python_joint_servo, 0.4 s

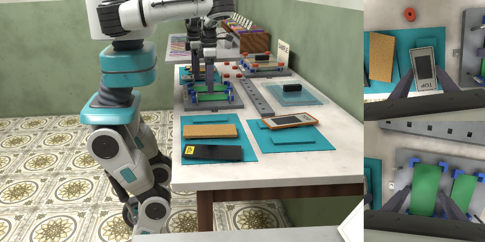R joints 96 -1 -107 96 -86 73 96, 347 73 27, 0 0 -100, 1 -100 0, 89. L joints 106 71 -124 137 -101 74 72, 298 275 22, 0 0 -100, 10 -99 0, 64. Torso joints 347. Base. Camera 247 -1225 437, -2 92 -40, 100 0 -5
right.servo_j([1.667, -0.025, -1.859, 1.679, -1.501, 1.274, 1.671])
right.gripper.move(0.089)
left.servo_j([1.843, 1.242, -2.159, 2.396, -1.757, 1.284, 1.257])
left.gripper.move(0.064)
torso.move(0.347)
base.move(0.000, 0.000, 0.000)

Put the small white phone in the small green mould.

right.servo_j([1.707, 0.000, -1.819, 1.698, -1.461, 1.309, 1.658])
right.gripper.move(0.093)
left.servo_j([1.896, 1.243, -2.109, 2.416, -1.674, 1.343, 1.205])
left.gripper.move(0.059)
